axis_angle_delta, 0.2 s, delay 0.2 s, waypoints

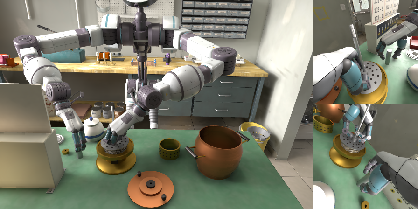R 724 -253 895, 1 2 -100, 83 56 2, 41, tips 22 27 153, 30 88 155, 5 88 155. L 750 -82 932, -22 -31 -93, -82 57 0, 7, tips 24 -38 132, 27 -76 134, 9 -54 90. Base. Camera 1518 78 1482, -90 2 -43, 1 100 2

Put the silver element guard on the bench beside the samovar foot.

right position: -0.1 -0.1 5.1; gripper: 4.1; thumb: 0.0 0.0 0.0; index: 0.0 0.0 0.0; middle: 0.0 -0.1 0.0
left position: 0.0 0.0 0.1; rotation: -0.20 -0.31 -0.93 0.5; gripper: 0.0; thumb: 0.1 -0.7 -0.2; index: 0.1 0.7 -0.2; middle: 0.0 0.0 -0.6
base: 0.0 0.0 0.0
